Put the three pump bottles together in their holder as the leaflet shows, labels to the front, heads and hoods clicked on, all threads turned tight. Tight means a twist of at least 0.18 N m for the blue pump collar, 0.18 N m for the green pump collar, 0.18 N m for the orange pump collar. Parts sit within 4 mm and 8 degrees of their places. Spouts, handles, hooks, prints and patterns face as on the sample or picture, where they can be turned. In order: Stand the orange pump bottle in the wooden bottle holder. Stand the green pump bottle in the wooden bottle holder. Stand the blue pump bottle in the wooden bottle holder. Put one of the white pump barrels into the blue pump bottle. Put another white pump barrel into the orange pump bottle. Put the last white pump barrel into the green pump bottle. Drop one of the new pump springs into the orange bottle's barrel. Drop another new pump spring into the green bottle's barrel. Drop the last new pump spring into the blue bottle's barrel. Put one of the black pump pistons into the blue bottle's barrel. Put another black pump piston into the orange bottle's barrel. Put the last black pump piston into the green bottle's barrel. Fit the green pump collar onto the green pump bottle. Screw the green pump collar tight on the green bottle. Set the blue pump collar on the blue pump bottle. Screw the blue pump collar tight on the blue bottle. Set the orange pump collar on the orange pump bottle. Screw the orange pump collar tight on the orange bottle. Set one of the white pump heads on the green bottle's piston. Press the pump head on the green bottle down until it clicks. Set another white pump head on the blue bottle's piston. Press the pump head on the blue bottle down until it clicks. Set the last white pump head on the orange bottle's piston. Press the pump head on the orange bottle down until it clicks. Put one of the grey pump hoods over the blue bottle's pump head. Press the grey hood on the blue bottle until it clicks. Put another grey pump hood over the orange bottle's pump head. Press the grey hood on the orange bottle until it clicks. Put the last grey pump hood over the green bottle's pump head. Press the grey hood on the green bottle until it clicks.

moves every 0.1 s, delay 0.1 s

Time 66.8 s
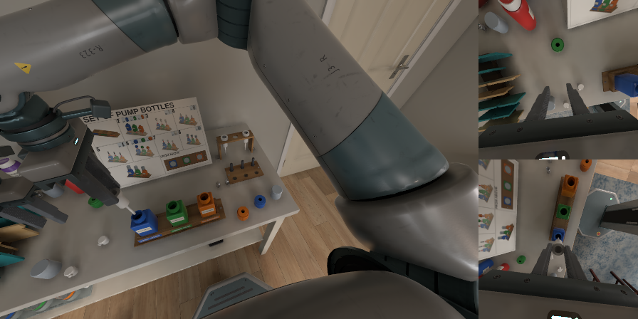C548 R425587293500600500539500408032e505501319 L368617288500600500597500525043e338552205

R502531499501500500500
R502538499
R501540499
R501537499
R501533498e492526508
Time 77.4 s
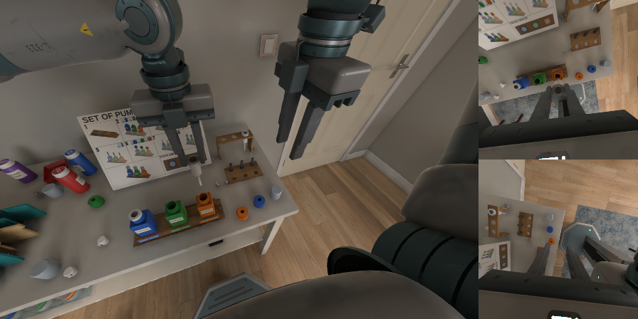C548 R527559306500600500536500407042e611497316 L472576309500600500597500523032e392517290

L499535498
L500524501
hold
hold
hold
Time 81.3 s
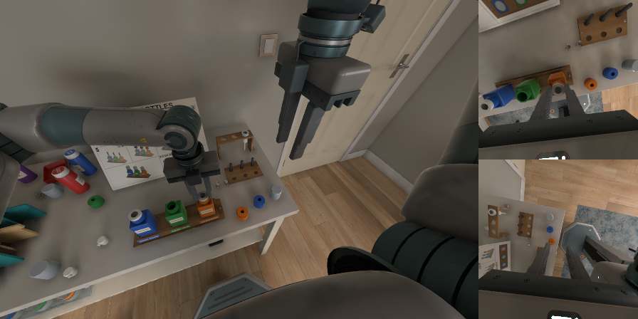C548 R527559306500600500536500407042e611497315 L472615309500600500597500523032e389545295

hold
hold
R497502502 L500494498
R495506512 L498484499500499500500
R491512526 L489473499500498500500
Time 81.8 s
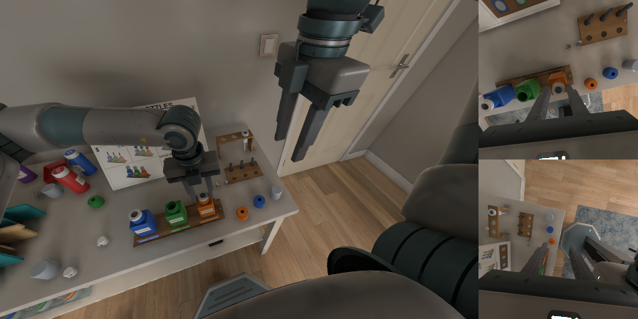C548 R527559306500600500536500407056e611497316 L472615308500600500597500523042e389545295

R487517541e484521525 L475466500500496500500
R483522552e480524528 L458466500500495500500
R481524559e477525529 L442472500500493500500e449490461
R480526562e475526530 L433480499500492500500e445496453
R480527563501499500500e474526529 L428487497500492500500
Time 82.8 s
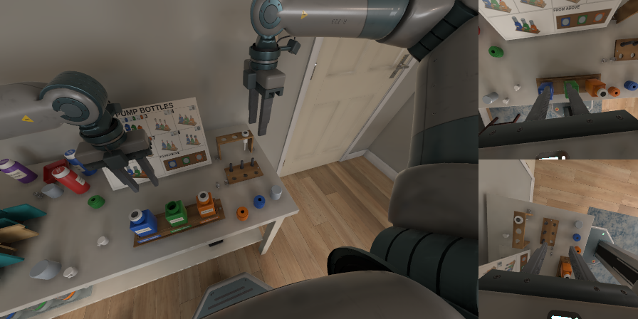C548 R514577349500600499537499407056e601511330 L430600309501600500592499540042e358538266

R483530564e459526526 L425504496500490501500
R484532563e457527525 L425505497500490501500
R485534563e455529524 L426506497500490500500
R487536561502499500500e455531523 L426506498500489500500
R490540558e454533522 L426507499500489501500
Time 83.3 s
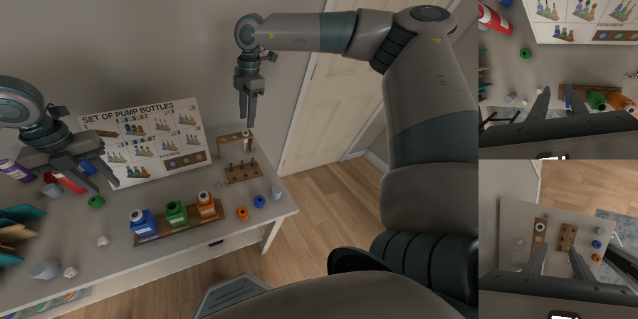C548 R507589374500600499537499407056e590518338 L401602308501600500586499551042e345541243

R496543549502498500500 L426507501500488501500
R503544535 L426508502500488501500
R507541522 L426509503500487501500
R510535512 L426510504500487501500
R509525507 L427510505501487501500
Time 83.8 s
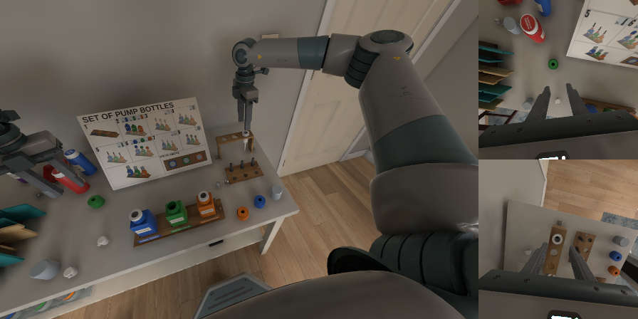C548 R507605390501600500539499408056e582528343 L372605309501600500576500565042e340545227

R506516503 L427511507501487501500
L427513509501486501500e503504515
L428514511500485501500e505503523
L428514512500484501500e506506529
L429515514501484502500e508507537
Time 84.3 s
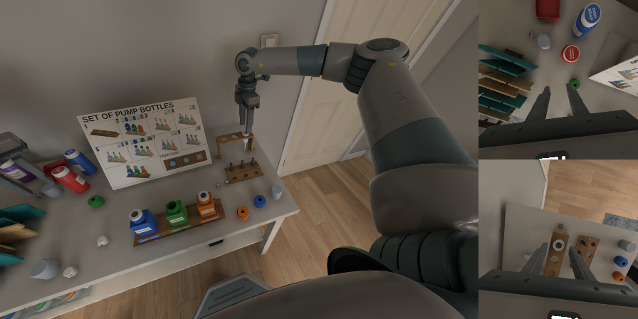C548 R508610392501600500539500408056e583531344 L340610313501600499561500579042e339547224

L431518515501484502500
L432521516501483502500
L435523518500482501500
L440527519500482501500
L449532517500484501500
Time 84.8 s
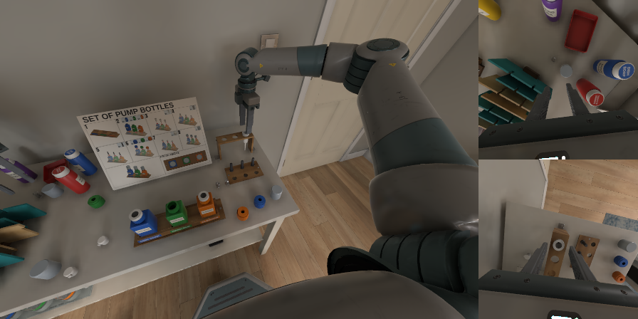C548 R508610392501600500539500408056e583532344 L315617319501600500544500590042e341550231

L462536514501487502500
L475537510501491502500
L487535507
L496528506
hold
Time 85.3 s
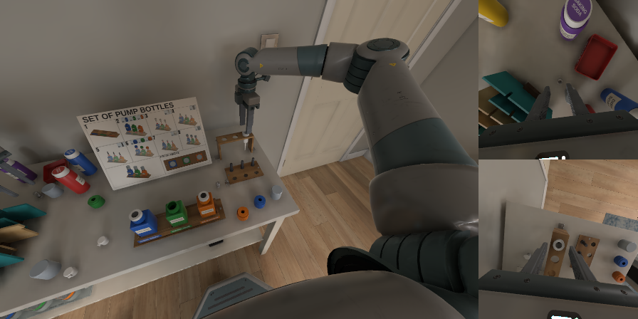C548 R508610392501600500539500408056e583531343 L302631323501600500530500595042e346555245

L503508501
hold
hold
hold
L508500500500502500500
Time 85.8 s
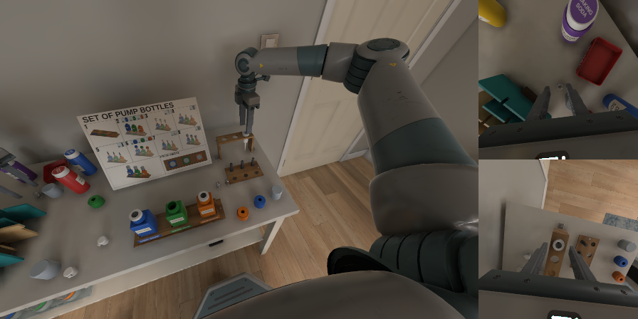C548 R508610392501600500539500408056e583531343 L300634324500600500529500596042e347557248

hold
hold
hold
R502508498
R502516498500500501500 L510499501
R503522498
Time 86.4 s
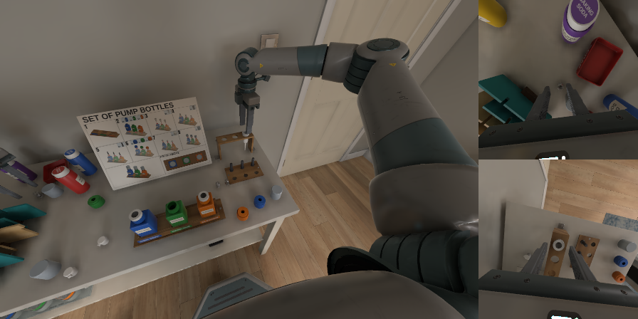C548 R508610392500600500539500408056e583532343 L300634324501600500529500596042e347558248

R502521499
R502515499
hold
hold
hold
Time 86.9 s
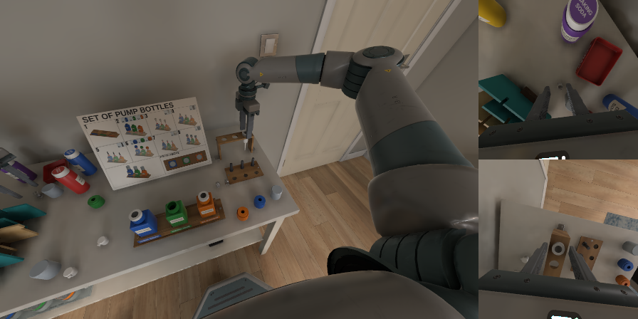C548 R509617391500600500539500408056e584535344 L300634324500600500529500596042e347558248

hold
hold
hold
R502501499
R503501500
R504501500
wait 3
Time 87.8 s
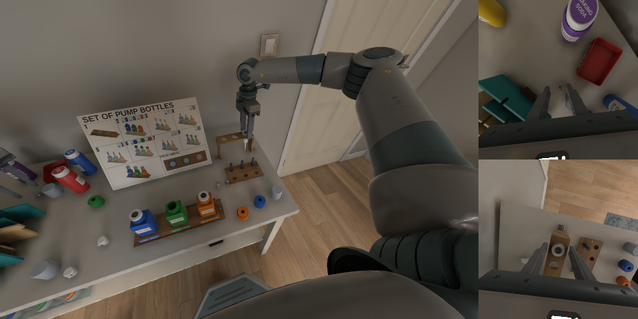C548 R509618392500600500539500408056e584536344 L300634324500600500529500596042e347558248

hold
R501500499500500500472
hold
hold
hold
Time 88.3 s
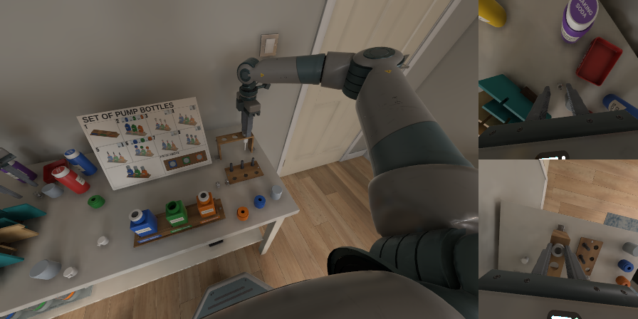C548 R509618392500600500539500408032e584536344 L300634324500600500529500596042e347558248

R501498498
R502490498500500500495
R501479498
R502465499e482488502
R501454499
R501445499
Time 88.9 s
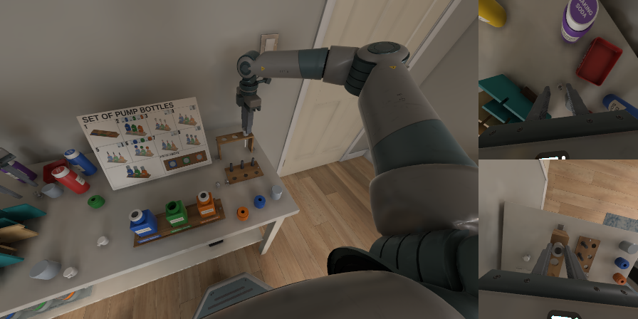C548 R509609392500600500539500408032e584531343 L300634324500600500529500596042e347558248

R501442497
R499443495
R495446488
R486451475
R478457461
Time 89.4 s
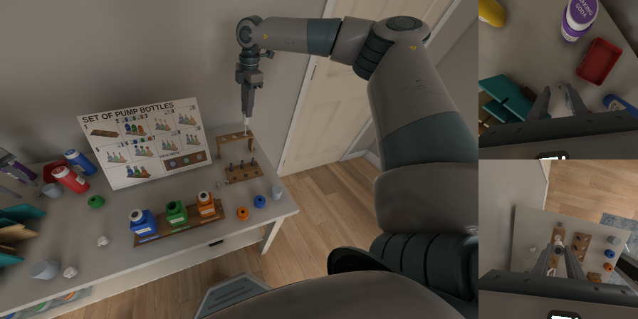C548 R509589390500600500539500408032e584522341 L300634324500600500529500596042e347558248

R470464449
R466470443e470482500
R463476440
R462478439
R461481438
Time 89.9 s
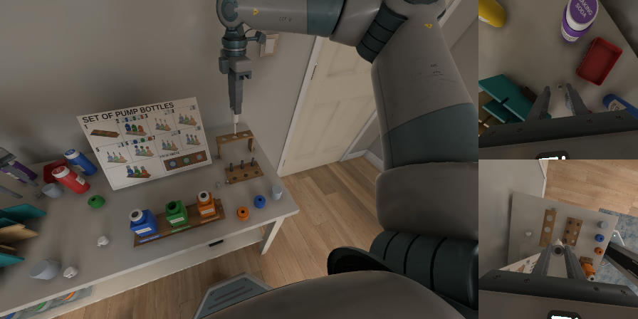C548 R495575369500600501539501408032e578510338 L300634324501600500529500596042e347558248

R461483437
R461485437e458487499
R460486437e455487498
R459487437e452487497 L510499500
R458489437e450489497
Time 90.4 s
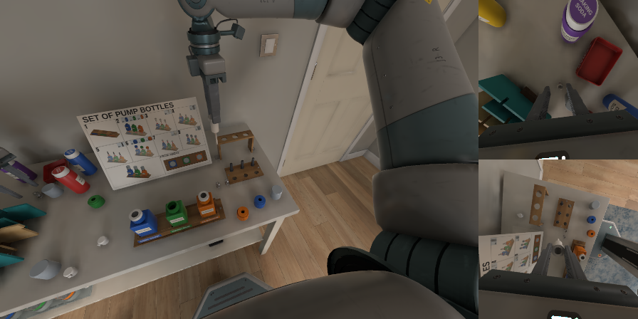C548 R480569348500600501539501408032e569503336 L300634324500600500529500596042e347557248

R458492437e448491496
R458495438e446493495
R458499437e445495493
R458503437
R459508437
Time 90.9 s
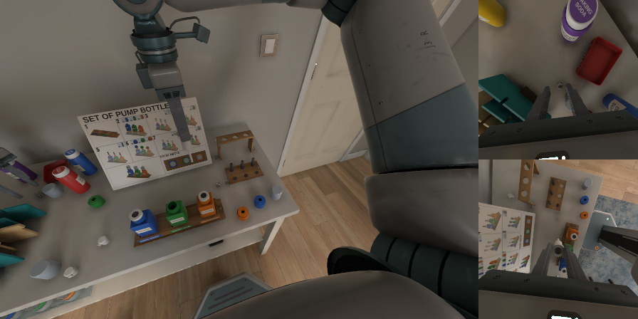C548 R464567324500600501539500408032e551495332 L300634324500600500529500596042e347558248

R462514439
R467523444
R475531454
R486538470
R497540484e482525511
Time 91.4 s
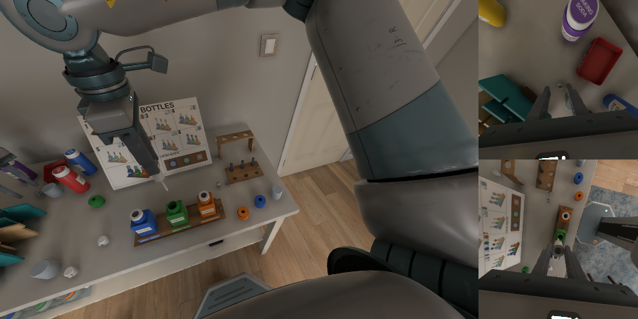C548 R450576302500600501539500408032e530494327 L300634324500600500529500596042e348557248

R503537494e492525513
R506529498
R504518499
R503509499
hold
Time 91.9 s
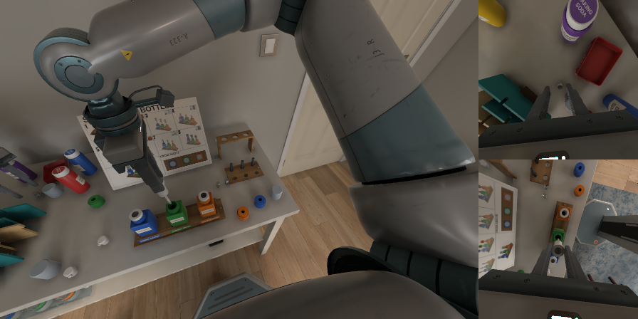C548 R450586301500600500539500408032e528498329 L300634324500600500529500596042e347557248

hold
hold
R501503500
R501508500
R501520500
R501531499
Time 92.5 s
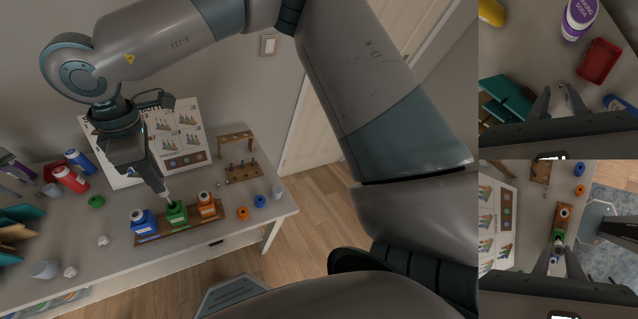C548 R450588301500600500539500408032e528499330 L300634324500600500529500596042e347557248

R501538499
R501540498
R501537498
R501533498
R501530498
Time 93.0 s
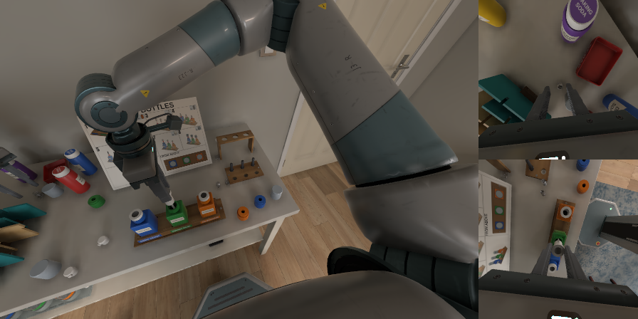C548 R450600301500600500539500408032e525505332 L300634324500600500529500596042e348557248

R502528498
R501527498e494524509
R501526499
R501522499
R501517498
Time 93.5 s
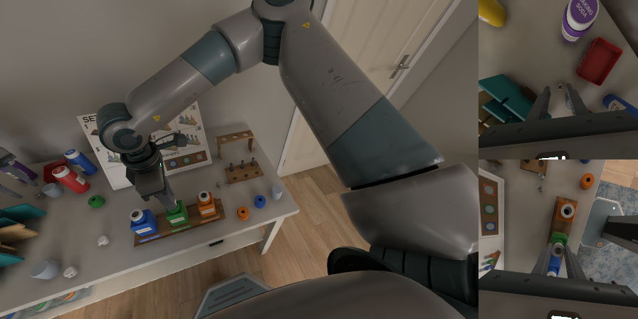C548 R450611301500600500539500408032e522512334 L300634324500600500528500596042e347557248

hold
R501505499
R501502499
hold
L510500501500503500500
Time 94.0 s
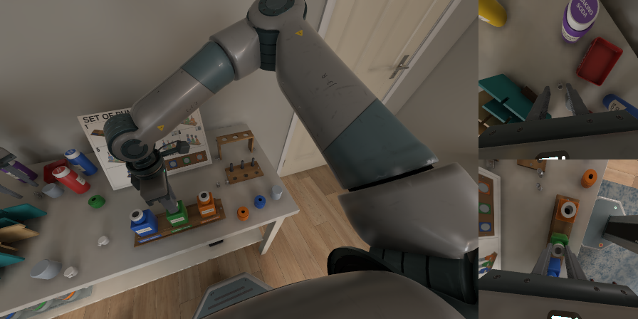C548 R450616301500600500539500408032e521514334 L300634324500600500528500596042e347558248

hold
hold
L510499501
R501501499500500500510
hold
hold
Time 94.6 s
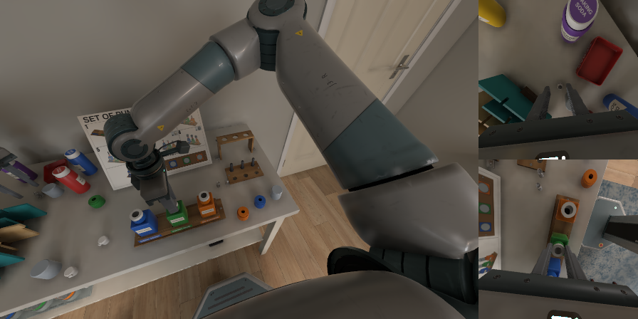C548 R450616301500600500539500408042e521514334 L300634324501600500529500596042e348558248

hold
R501499498
R502490499
R505480502500499500500
R515474513500498500500
R526474524500496500500
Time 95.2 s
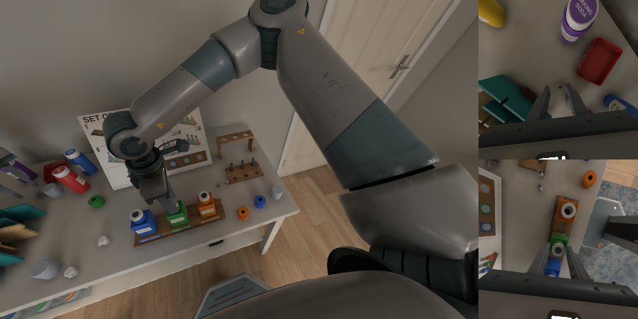C548 R451612302500600500540500408042e524512334 L300634324501600500529500596042e348558248

R536482538500495500500
R543491547500494500500e557512519
R545504552500494500500e557520520
R546515553500494500500e554527519
R546525551500494499500e550533518
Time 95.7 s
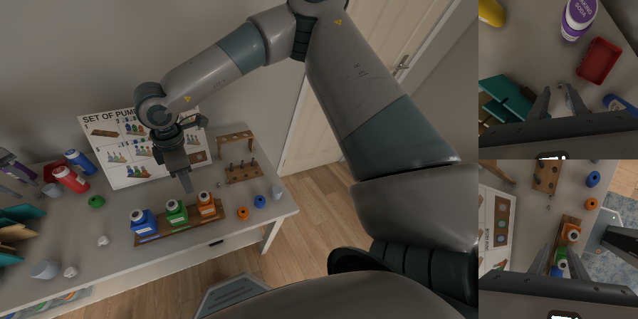C548 R464607318500600500546500411042e545512340 L300634324501600499529500596042e348557248

R547533548500494499500e546536516
R547539543501494500500
R545542539501495500500
R538544531501496500500
R529543523
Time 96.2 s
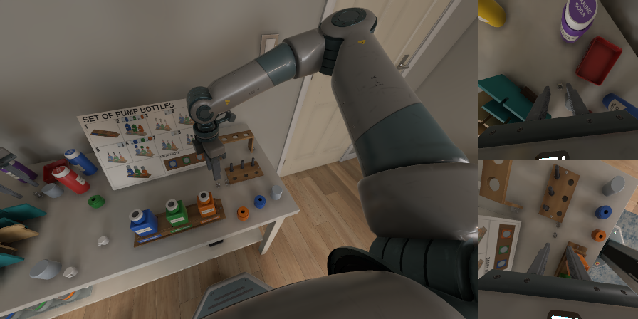C548 R480619335500600500552500415042e561521344 L300634324501600500529500596042e347558248

R520538515
R513532509501499500500
R508521504
hold
hold
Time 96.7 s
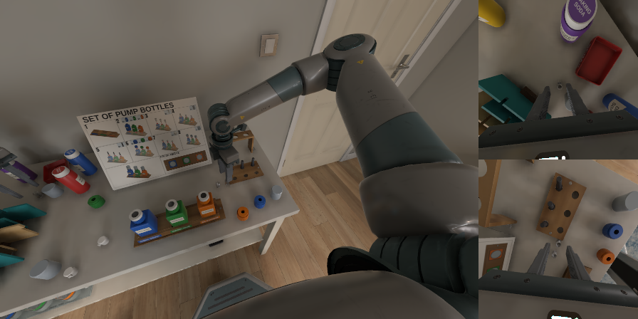C548 R488633341500600500554500416042e568531346 L300634324501600500529500596042e347558248

R501502499500500500500
hold
hold
R501509498
R500517497
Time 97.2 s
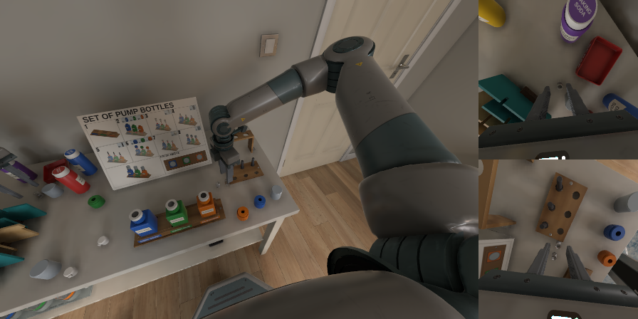C548 R488634342500600500554500416042e568531346 L300634324501600500529500596042e347558248

R500522497e487519504
R500521497
R501515498
hold
hold
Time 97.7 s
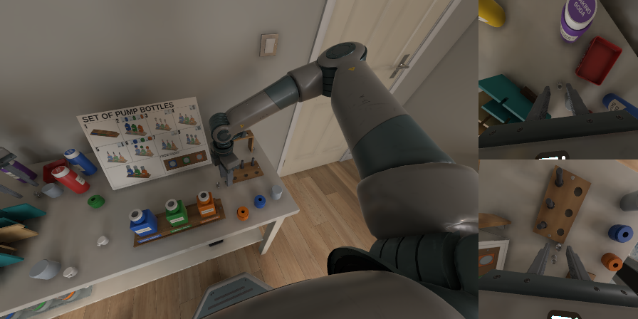C548 R488640341500600500555500416042e566534347 L300634324501600500529500596042e347557248

hold
hold
R501501499500500500471
hold
hold
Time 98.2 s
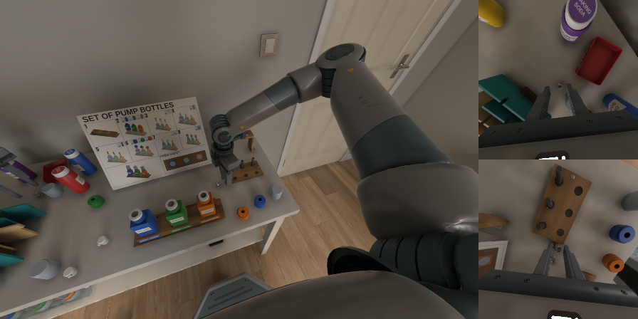C548 R488641341500600500554500416015e566535347 L300634324501600500529500596042e347557248

hold
R501499498
R500491497
R499481495
R495466488
R491454480
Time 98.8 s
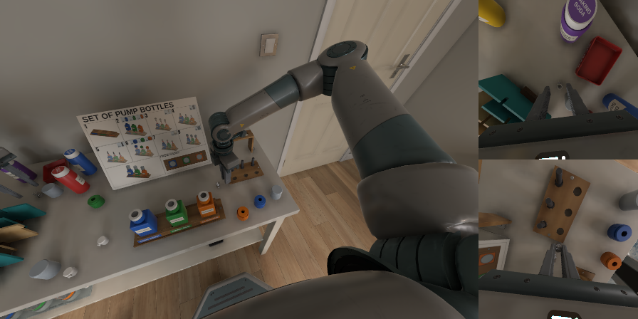C548 R488637341500600500554500416015e566534347 L300634324501600499529500596042e347557248

R486445471
R483441465e480468493
R481439461e476465491
R480438459
R480438459
